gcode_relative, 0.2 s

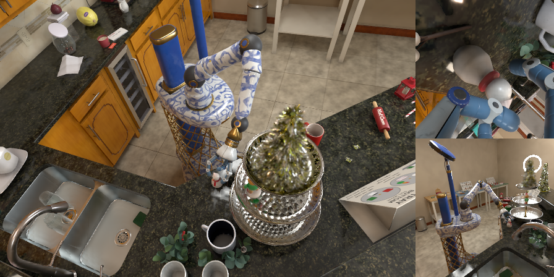R 486 -233 61, 21 -74 -64, 17 -62 77, 56, tips 0 28 102, 35 21 147, -34 20 147. Base. Camera 954 -521 1110, -51 30 -81, 63 76 -12

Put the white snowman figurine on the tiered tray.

G91 G1 X-1.1 Y3.9 Z3.0 A0.0 B0.0 C0.0 S62.2
M100 (index) 1.0 0.5 0.1
M100 (middle) -1.7 1.1 -0.3
